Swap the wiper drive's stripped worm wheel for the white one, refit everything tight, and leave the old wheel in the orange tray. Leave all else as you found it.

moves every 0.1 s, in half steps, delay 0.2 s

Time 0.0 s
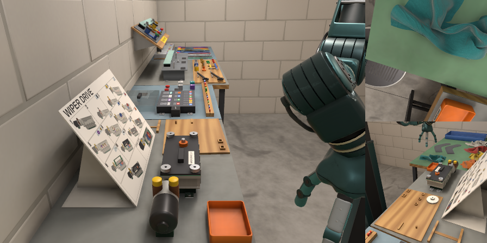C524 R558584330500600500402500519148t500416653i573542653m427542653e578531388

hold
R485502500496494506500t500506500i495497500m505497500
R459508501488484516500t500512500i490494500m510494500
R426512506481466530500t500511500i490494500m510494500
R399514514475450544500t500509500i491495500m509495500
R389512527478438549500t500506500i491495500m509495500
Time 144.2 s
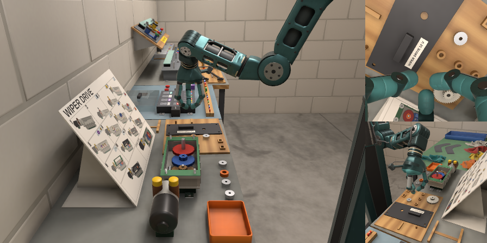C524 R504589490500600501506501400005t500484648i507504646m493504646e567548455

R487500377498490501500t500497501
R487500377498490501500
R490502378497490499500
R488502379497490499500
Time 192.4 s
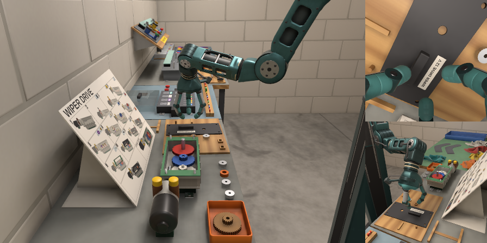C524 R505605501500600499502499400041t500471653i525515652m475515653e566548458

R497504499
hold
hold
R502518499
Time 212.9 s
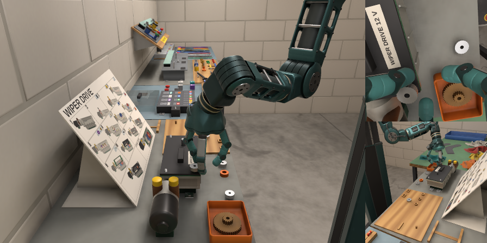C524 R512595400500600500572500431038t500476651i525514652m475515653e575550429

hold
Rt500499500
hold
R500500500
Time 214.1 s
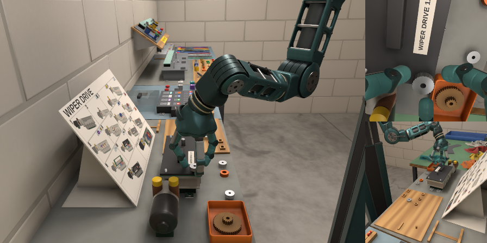C524 R507595397501600501596499471041t500471652i525514652m475515653e575550430

R517500514498482501500
R494500507498556501500
R488502507500592500500
R491502510502602499500t500505499
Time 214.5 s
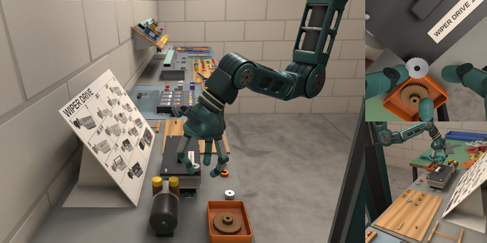C524 R511595395500600500598500520043t500469653i525514652m475515653e581552436

R504502509502604499500
R513500505502602499500t500507499
R519500494502602499500
R517500484502588499500t500509498
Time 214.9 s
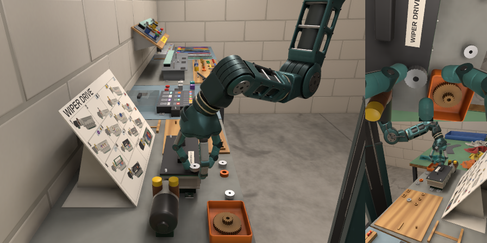C524 R509595396500600499583500445044t500467653i525514652m475515653e574549428

R509500505502520499500
R498500529502446499500t500508498
R476498524500410500500t500506498
R460498503500404500500t500501499
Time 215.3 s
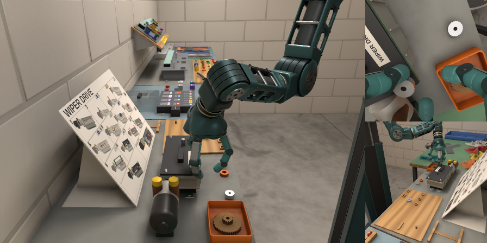C524 R512595397501600500561499420040t500473652i525514652m475515653e573549427

R473498475499402503500t500498500
R504500459499402503500t500497501
R529502481500402500500t500496501
R535500511500414500500
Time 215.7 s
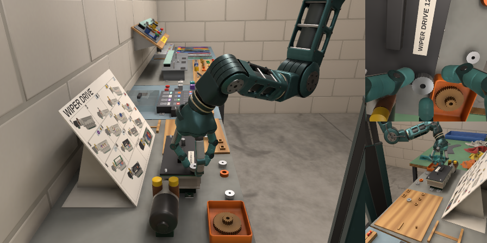C524 R507595397501600500596499471038t500475651i525514652m475515653e575550430

R517500519498482501500
R493500510498556501500
R488502507502594499500
R491502510504602498500
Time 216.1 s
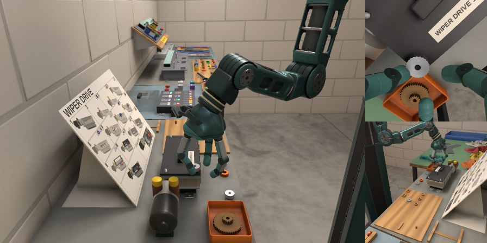C524 R511595395500600499598500520042t500470653i525514652m475515653e581552436

R502502510504602498500t500505499
R513500505502602499500t500506499
R520500496502604499500t500507498
R519500487502590499500t500508498
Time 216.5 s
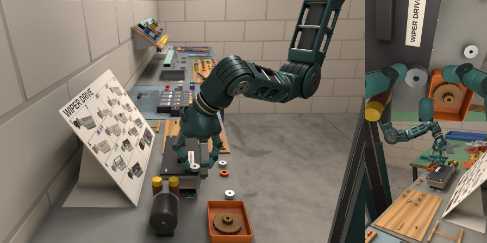C524 R509595396500600499588500453044t500467653i525514652m475515653e575550429

R510500507502520499500t500509498
R500500529502446499500t500509498
R477498523500410500500
R460498503501402502500t500502499
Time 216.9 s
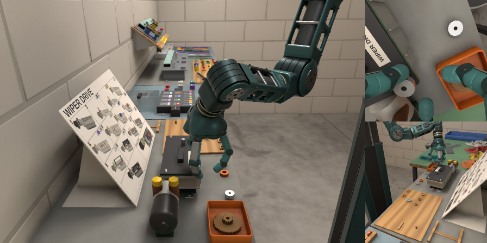C524 R512595397500600499560499420040t500472652i525514652m475515653e573549427

R473498475499402503500t500498500
R502500460500402500500t500497500
R527502482500402500500t500496501
R535500511499416503500
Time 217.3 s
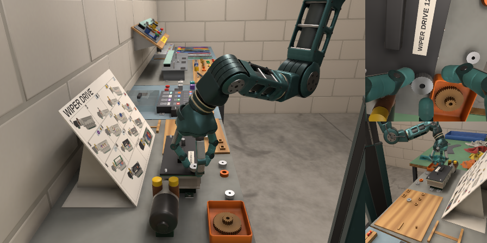C524 R507595397501600500596499471038t500475651i525514652m475515653e575550430

R519500518499484503500
R493500510500556500500
R486502508501592497500
R491502510502602499500t500504499
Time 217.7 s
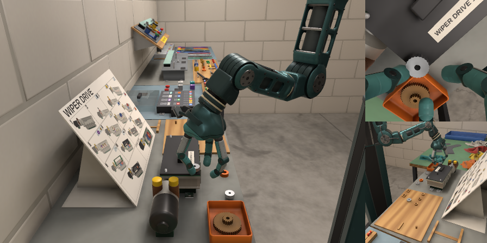C524 R512595395499600499598501519042t500469653i525514652m475515653e582552436

R502502510504602498500t500506499
R513500505502602499500t500506498
R519500494502604499500t500507498
R519500487502590499500t500508498
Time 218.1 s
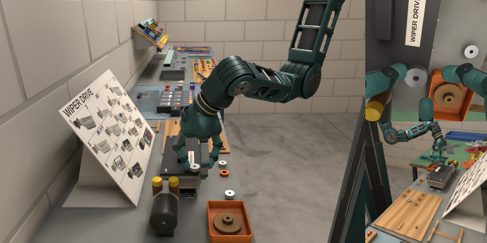C524 R509595396500600499588500453044t500467654i525514652m475515653e575550429

R510500507502520499500t500509498
R502500530502452499500t500509498
R502498530502450499500
Rt500500499
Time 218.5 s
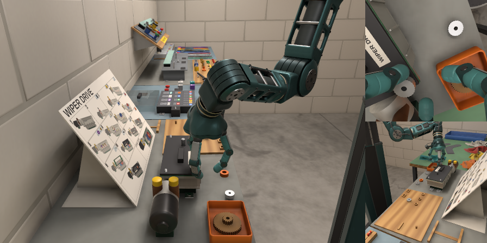C524 R512595396500600499555499416041t500471653i525514652m475515653e571547425

R501500506t500496501
Rt500495501
R494500496500494500500
R474500492500460500500
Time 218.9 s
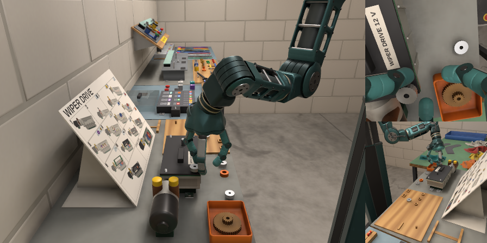C524 R512595400500600500572500431039t500474652i525514652m475515653e575550429

R459500485500422500500
R475500474500404500500
R504500463498402501500
R528500483498402501500
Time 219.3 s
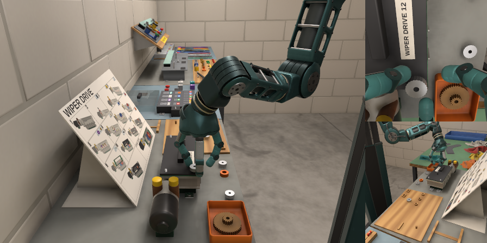C524 R507595398501600500589499454041t500471652i525514652m475515653e574550430

R535500511499414503500
R518500516499482503500
R494500507500556500500
R487502506501594497500
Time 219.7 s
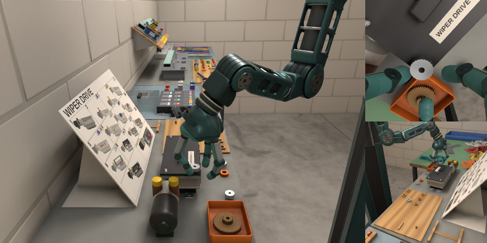C524 R511595395500600501598500522041t500471652i525514652m475515653e581552436

R491502510502602499500t500505499
R503502512502604499500
R513500505502602499500t500506499
R519500494502602499500t500507498
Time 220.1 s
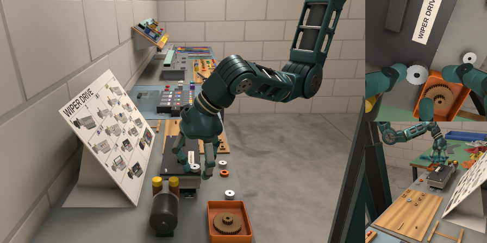C524 R509595395500600500595500470044t500467653i525514652m475515653e577550431

R518500486503590501500t500508498
R509500505503522501500t500509498
R498498529500446500500t500508498
R476498524500410500500t500506498
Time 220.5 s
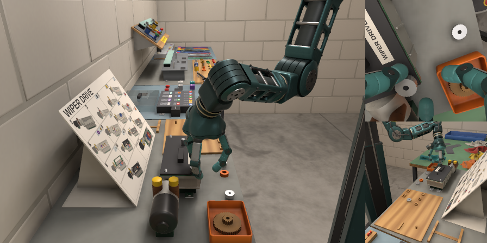C524 R512595396500600500553500415043t500469653i525514652m475515653e570547424

R460498503500402500500t500502499
R473498475500402500500t500498501
R503500462500402500500t500497501
R529502481501402502500t500496501
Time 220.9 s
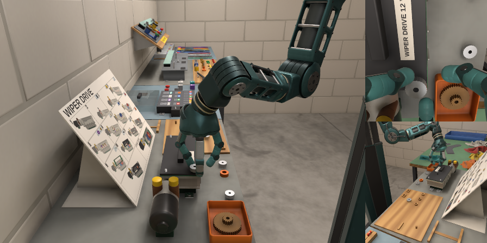C524 R507595398501600500593499463038t500476651i525514652m475515653e575550430

R535502511499414503500
R519500518498482501500
R495498509500556500500t500499500
R486502508502594499500
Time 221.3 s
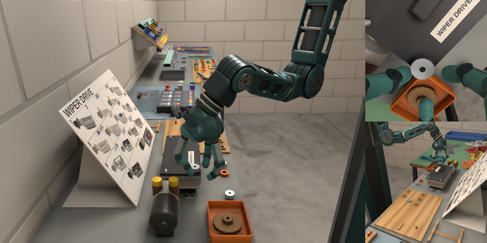C524 R511595395500600501598500522040t500472652i525514652m475515653e581552436

R490502511502602499500t500504499
R502502510502602499500t500505499
R513500505502604499500t500506499
R519498494502604499500t500507498
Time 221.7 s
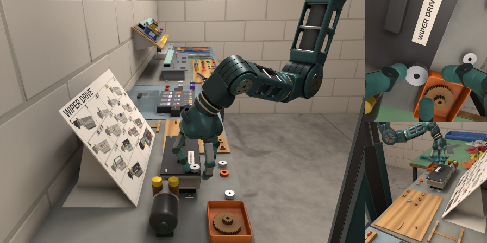C524 R509595395500600499595500470044t500467653i525514652m475515653e577550431

R518498486502588499500t500508498
R510500507502520499500t500509497
R500500529502446499500
R477498523502410499500t500506498
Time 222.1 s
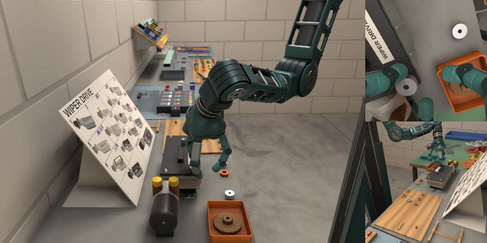C524 R512595395500600499551499414043t500469653i525514652m475515653e571547425

R460498503500402500500t500502500
R473498475498402501500t500498501
R503500462501402502500t500497501
R527502482501402502500t500496501
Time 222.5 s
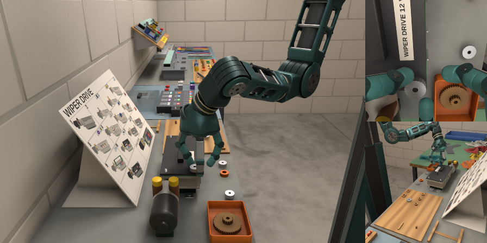C524 R508595398501600500589499454038t500475651i525514652m475515653e574550430

R535500511498416501500
R519498518498482501500
R493500510500556500500
R486502508502594499500
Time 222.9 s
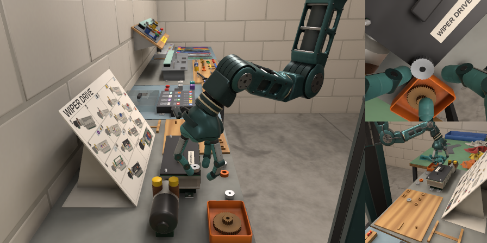C524 R512595395500600500597500524042t500470653i525514652m475515653e582552436

R491502510502602499500t500505499
R504502509502602499500t500506498
R513502505502602499500t500506498
R519500494502604499500t500507498
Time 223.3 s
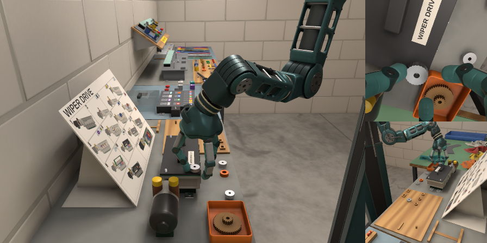C524 R509595395500600499595500470044t500467653i525514652m475515653e577550431

R518498486502590499500t500509498
R510498507502520499500
R502500530502452499500t500509498
R500498530503450501500
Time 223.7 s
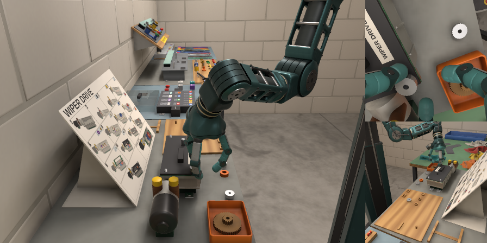C524 R512595395500600499553499415043t500468653i525514652m475515653e570547424

Rt500499500
Rt500496501
Rt500495501
R494502496500494500500
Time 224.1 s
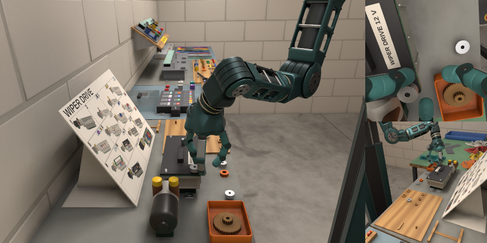C524 R512595400500600500572500431038t500476651i525514652m475515653e575550429

R475502493499460498500
R459500487499424498500
R475498474500406500500
R504500463501402502500
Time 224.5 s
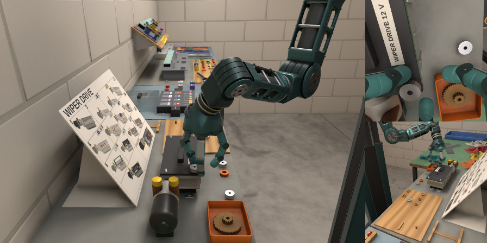C524 R510595399500600500580500440041t500471652i525514652m475515653e575550429

R529500483498400501500
R537500510498414501500
R518500516498484501500
R492500508500556500500
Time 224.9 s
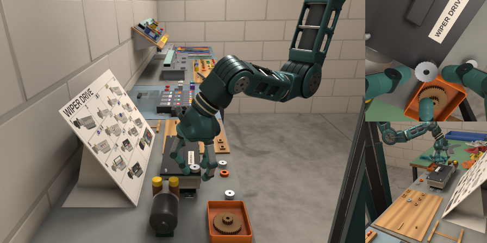C524 R510595394501600501599499516041t500471652i525514652m475515653e581552436

R486502508502592499500
R488502512502596499500t500504499
R483502521502564499500
R478500525502520499500t500506499
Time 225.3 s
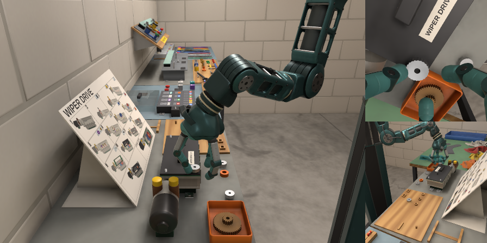C524 R510595395500600499599500488043t500468653i525514652m475515653e578551433

R482496514500466500500
R491496500500424500500t500499500
R496500495501406502500t500498500
R496504495501408502500
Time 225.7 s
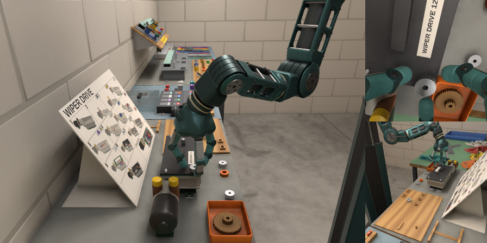C524 R506595398501600500596499473040t500473652i525514652m475515653e575550431

R497504499499442503500
R498500501498480501500
hold
R503500501500500500500
